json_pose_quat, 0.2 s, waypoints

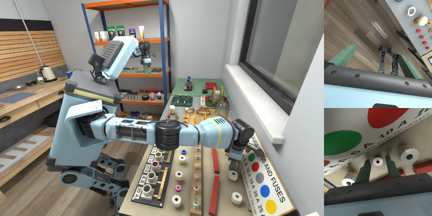R 629 -533 873, 0 0 -100, -79 -61 0, 38. L 479 282 1157, 0 0 -100, 0 -100 0, 110. Base. Camera 164 -874 1461, 30 83 -47, 93 -37 -6
{"right": {"position": [0.629, -0.533, 0.873], "rotation": [0.000, -0.898, 0.440, 0.001], "gripper": 0.038}, "left": {"position": [0.479, 0.282, 1.157], "rotation": [0.000, 1.000, 0.001, 0.000], "gripper": 0.110}, "base": [0.000, 0.000, 0.000]}

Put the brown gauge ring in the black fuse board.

{"right": {"position": [0.629, -0.533, 0.870]}}
